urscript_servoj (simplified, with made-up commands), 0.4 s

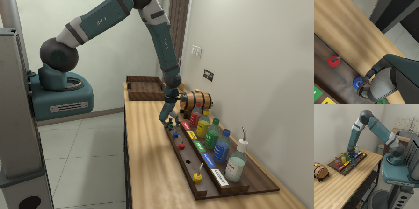R joints 12 45 112 23 -170, 513 -117 93, 55 -23 -80, -74 30 -60, 6, tips 15 32 124, 16 62 125, 6 44 74. Torso joints 781. Base. Camera -22 -701 540, 53 75 -39, 83 -55 8
servoj([0.2087, 0.7773, 1.9623, 0.4057, -2.9630])
rq_move(239)
set_thumb([0.015, 0.032, 0.124])
set_index([0.016, 0.062, 0.125])
set_middle([0.006, 0.044, 0.074])
set_torso([0.781])
set_base([0.000, 0.000, 0.0000])

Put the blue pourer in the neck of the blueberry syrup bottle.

servoj([0.2086, 0.7778, 1.9625, 0.4034, -2.9629])
rq_move(251)
set_thumb([0.015, 0.035, 0.124])
set_index([0.016, 0.059, 0.125])
set_middle([0.006, 0.043, 0.074])
set_base([0.000, 0.000, -0.0005])
